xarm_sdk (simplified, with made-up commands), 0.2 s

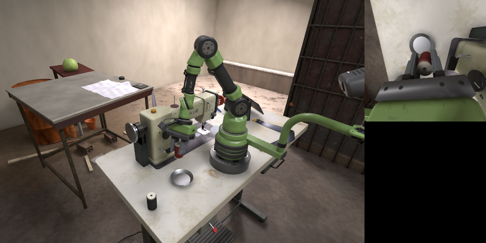R 231 -84 132, 34 11 -94, 25 -97 -3, 26. Camera 647 388 589, -60 -65 -47, -74 68 1
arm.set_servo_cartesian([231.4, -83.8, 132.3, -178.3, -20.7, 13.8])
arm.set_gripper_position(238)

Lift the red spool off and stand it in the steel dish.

arm.set_servo_cartesian([235.4, -70.6, 101.3, -178.3, -20.7, 20.8])
arm.set_gripper_position(2)
